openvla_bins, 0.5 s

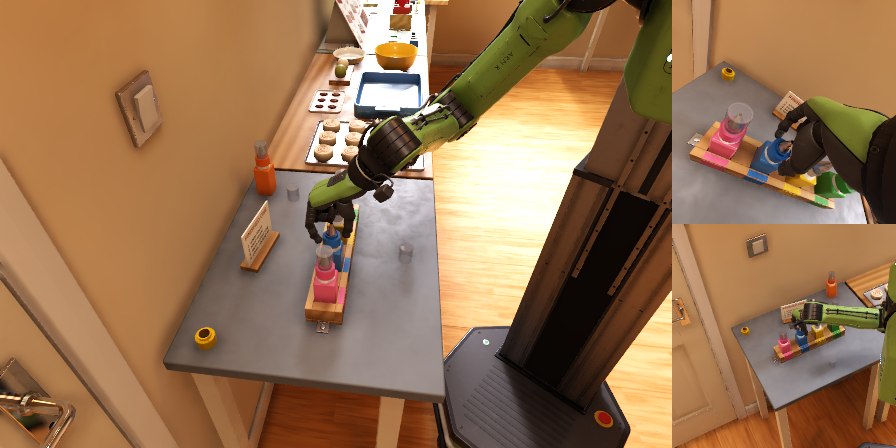R -10 19 807, 2 76 65, -97 -14 19, 20, tips 2 21 125, 28 68 126, 6 45 70, -11 41 62. Base. Camera 657, -2 -76 -65

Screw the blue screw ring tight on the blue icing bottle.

128 128 128 128 128 128 0 142 141 127 120 112 123 128 128 128 128 128 128 128 128 128
